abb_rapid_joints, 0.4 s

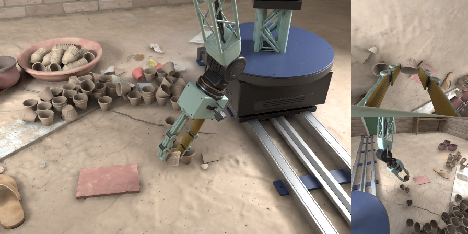R joints 23 104 104 27 -51 -89, 493 -321 106, 16 -44 -88, 67 -61 43, 66. Torso joints 12. Base. Camera 1448 -202 920, -81 -9 -58, -11 99 0
MoveAbsJ [22.7,103.8,103.9,26.6,-50.8,-88.9], vmax, fine, tool0;
g_MoveTo 65.8;
Set_torso [11.6];
Set_base [0.0,0.0,0.0];

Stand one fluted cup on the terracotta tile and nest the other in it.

MoveAbsJ [23.0,105.0,99.3,34.7,-52.2,-113.5], vmax, fine, tool0;
g_MoveTo 60.2;
